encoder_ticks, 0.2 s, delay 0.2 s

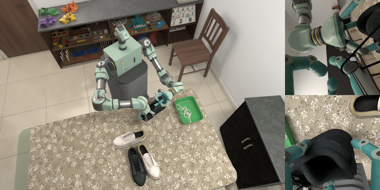R joints 106 39 -103 98 -98 90 -2, 511 -158 247, -1 21 -98, -85 -51 -11, 91, tips 0 -57 146, 46 23 147, -47 22 147. L joints 50 1 -17 88 116 -86 -6, 554 -98 381, 2 -100 1, -21 -1 -98, 9, tips 0 0 147, 16 -9 109, -16 -10 109. Torso joints 349. Base. Camera 994 -568 1564, -41 32 -85, 64 77 -1
3254,2493,877,3166,935,3072,2023,91,0,-57,146,46,23,147,-47,22,147,2618,2063,1859,3044,3372,1074,1981,9,0,0,147,16,-9,109,-16,-10,109,349,0,0,2048

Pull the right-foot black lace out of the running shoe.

3253,2494,877,3166,935,3072,2022,75,-1,-29,142,26,9,143,-17,-3,137,2660,2064,1864,3007,3382,1055,2010,10,0,-1,146,16,-9,109,-16,-10,109,350,0,0,2048
